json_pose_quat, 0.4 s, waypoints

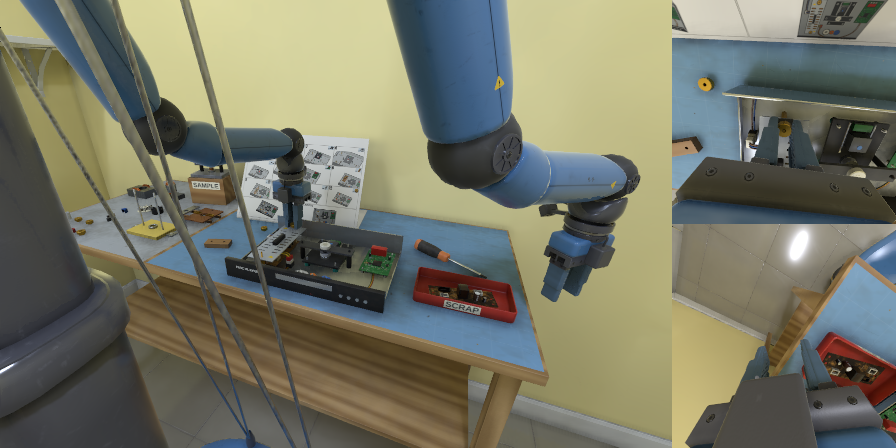R 405 -546 72, 0 0 -100, -62 78 0, 46. L 503 82 64, 0 0 -100, -7 -100 0, 19. Base. Camera -198 -301 436, 85 31 -43, 35 -94 1
{"right": {"position": [0.405, -0.546, 0.072], "rotation": [0.001, 0.330, -0.944, 0.000], "gripper": 0.046}, "left": {"position": [0.503, 0.082, 0.064], "rotation": [0.001, -0.999, 0.036, 0.000], "gripper": 0.019}, "base": [0.000, 0.000, 0.000]}

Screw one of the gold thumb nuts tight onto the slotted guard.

{"left": {"position": [0.504, 0.082, 0.064], "rotation": [0.001, -0.978, -0.209, 0.000], "gripper": 0.034}}
